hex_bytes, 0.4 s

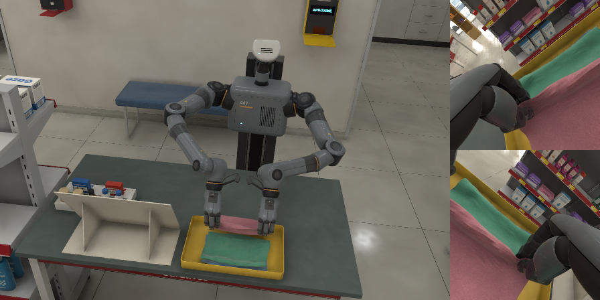R 13 1107 1160, 0 100 0, -10 0 -100, 0, tips 14 39 122, 24 50 125, 6 59 122, -13 48 121. L 193 1109 1138, -1 100 1, 11 -1 99, 0, tips 18 -42 121, 24 -57 124, 6 -53 123, -13 -50 121. Base. Camera 1200, 2 55 84, 100 -4 0

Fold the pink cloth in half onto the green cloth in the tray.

7FB98C8DE800800800FFF8008008008008008008008008008008008007F766F8D7800800800FFF800800800800800800800800800800800800800800800
